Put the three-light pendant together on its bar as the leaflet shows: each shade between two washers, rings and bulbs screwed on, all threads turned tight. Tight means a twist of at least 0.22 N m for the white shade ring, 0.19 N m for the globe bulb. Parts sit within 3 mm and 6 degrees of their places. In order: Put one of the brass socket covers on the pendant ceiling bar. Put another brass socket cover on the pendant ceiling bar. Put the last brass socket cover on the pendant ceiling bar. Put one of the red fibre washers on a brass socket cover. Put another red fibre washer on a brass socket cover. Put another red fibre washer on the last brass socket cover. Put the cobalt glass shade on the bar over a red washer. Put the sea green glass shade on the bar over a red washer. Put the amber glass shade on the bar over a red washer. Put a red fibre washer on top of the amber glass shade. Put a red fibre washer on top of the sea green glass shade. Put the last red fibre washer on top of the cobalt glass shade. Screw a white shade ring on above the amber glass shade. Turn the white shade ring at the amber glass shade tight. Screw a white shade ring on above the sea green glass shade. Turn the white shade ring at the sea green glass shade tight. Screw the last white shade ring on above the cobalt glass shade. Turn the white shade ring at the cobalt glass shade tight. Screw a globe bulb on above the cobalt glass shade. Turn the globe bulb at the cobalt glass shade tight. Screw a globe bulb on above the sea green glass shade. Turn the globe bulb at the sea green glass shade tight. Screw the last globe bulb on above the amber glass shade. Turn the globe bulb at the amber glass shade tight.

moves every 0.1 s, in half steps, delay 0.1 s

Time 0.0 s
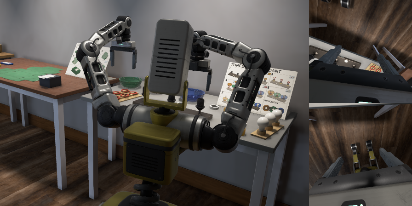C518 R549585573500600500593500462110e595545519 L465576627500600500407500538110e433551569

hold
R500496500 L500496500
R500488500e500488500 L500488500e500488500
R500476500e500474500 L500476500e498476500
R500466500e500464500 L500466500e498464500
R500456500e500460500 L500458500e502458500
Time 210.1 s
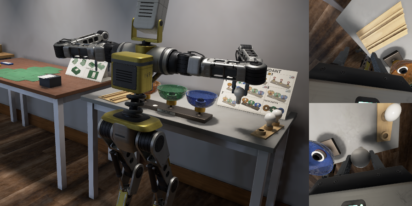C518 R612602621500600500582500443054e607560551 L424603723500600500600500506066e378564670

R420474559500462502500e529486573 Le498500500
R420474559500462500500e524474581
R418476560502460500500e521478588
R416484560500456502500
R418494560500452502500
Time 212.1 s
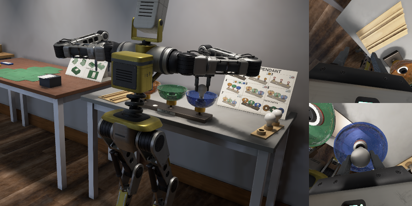C518 R572609651500600500596500527054e616562594 L424603723500600500600500506066e378564670

R500508500
R500502500
hold
hold
R500502500500548500500
R502502500500594500500e500492500
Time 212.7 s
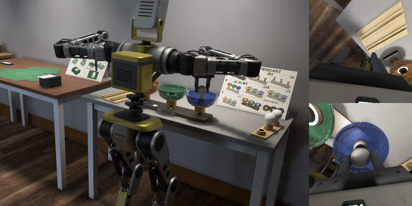C518 R572610651500600500597500523054e616562594 L424603723500600500600500506066e378564670

R502502500500612500500
R502502500500614500500
R502502500500614500500
R502502502500614500500
R502502502500614500500
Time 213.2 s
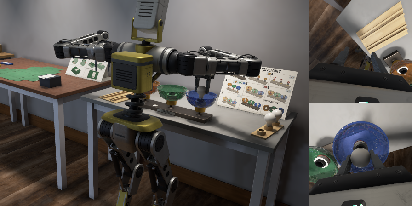C518 R572611651500600500569500428054e616562594 L424603723500600500600500506066e378565670

R502502500500614500500e500492498
R502502500500614500500
R502502502500614500500
R502502502500614500500
R502502500500614500500
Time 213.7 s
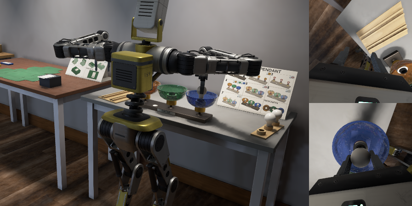C518 R572611651500600500470500404054e616561593 L424603723500600500600500506066e378564670

R502502500500614500500
R502502500500614500500e500494500
R502502500500614500500
R502502500500614500500
R502502500500614500500
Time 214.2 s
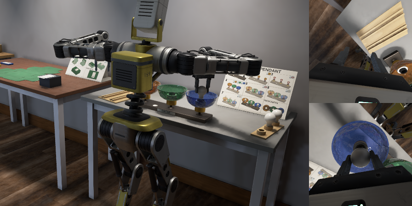C518 R572611650500600500402500479054e616561593 L424603723500600500600500506066e378564670

R502502500500614500500
R502502500500614500500e502496500
R502502500500614500500
R502502500500614500500
R502502500500614500500
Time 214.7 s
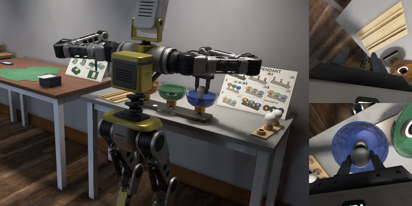C518 R571611650500600500427500568054e616561593 L424603723500600500600500506066e378564670

R502502500500614500500e502496498
R502502500500614500500
R502502500502614500500
R502502500502608500500
R502500500500568500500
